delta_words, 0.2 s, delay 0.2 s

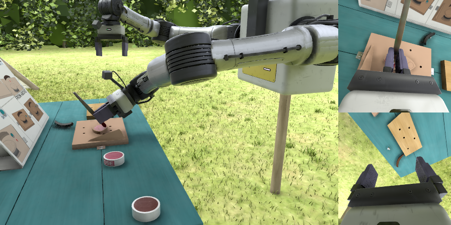R -227 91 1122, -3 99 -13, -99 -1 15, 94. L -223 263 836, -82 50 -29, -34 -1 94, 8. Base. Camera 330, 0 29 96, 100 1 0

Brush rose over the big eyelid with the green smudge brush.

R right 1 near 1 L right 2 up 21 near 12 ccw 1 close 8 B500500500
